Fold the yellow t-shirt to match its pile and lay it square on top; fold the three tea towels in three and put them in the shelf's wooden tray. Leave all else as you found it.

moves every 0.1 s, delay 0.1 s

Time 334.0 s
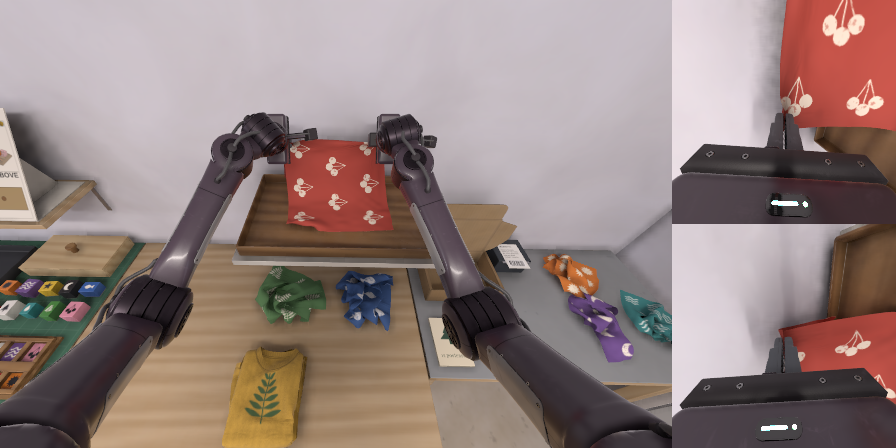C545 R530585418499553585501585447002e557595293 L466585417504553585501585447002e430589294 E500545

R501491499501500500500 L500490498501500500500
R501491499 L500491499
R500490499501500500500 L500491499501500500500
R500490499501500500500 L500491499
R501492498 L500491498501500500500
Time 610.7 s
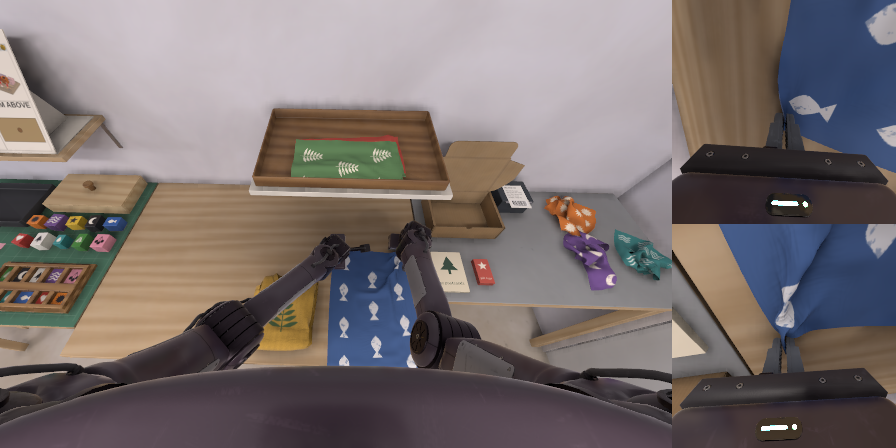C555 R558705367500595531400497509007e545612270 L503704363506590544501544410004e456611272 E500555

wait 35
R500499498500500500509 L499498499500500500508
hold
R499498499 L499499499
hold
hold
hold
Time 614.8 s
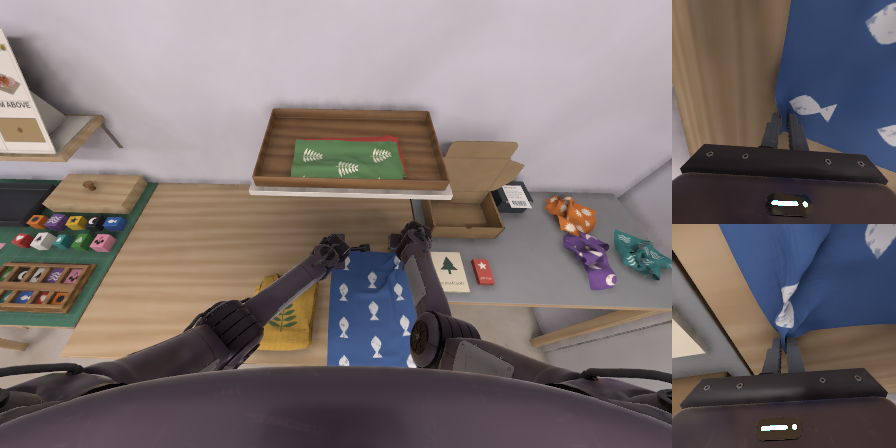C555 R557705367500595531400497509015e545612270 L503704363506590544501544410012e456611273 E500555

R500499498500500500511 L500499499501500500508
L500499500
R500498499500500500513 L499498500500500500510
R500496499 L499497501
R500494499501499500505 L498497501500500500507
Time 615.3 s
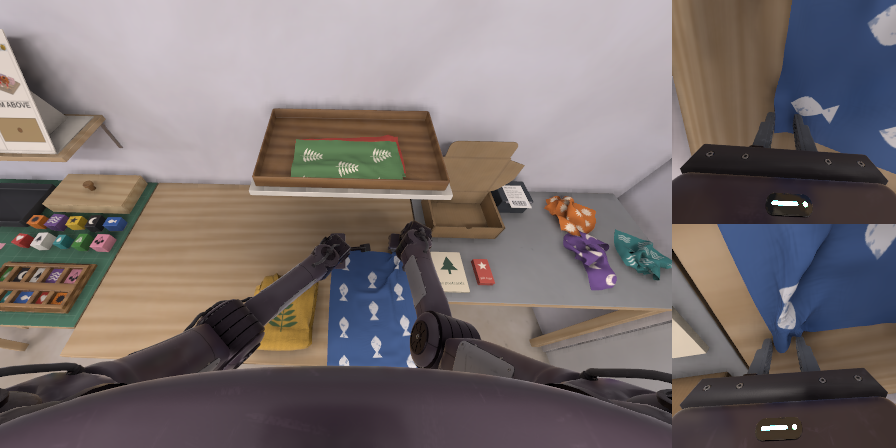C555 R558705367500595531400497509040e545612270 L504704364506589544501544410030e456610273 E500555

R499492498500496499500 L499493501
R499489497500494498500 L498491498500500500504
R500485495500492497500e505504491 L499486497
R500483494500492497500 L499483496500500500503
R501483494500493497500 L499483496
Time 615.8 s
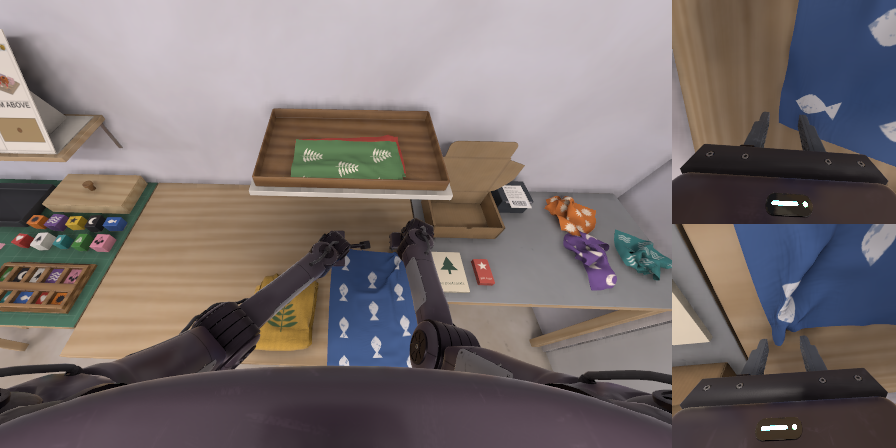C555 R558700366500595531400499501045e545614266 L503700364506590544501544410041e453612271 E500555

R500487495500494498500 L498486496
R500493498
L499498498
L500499499
hold
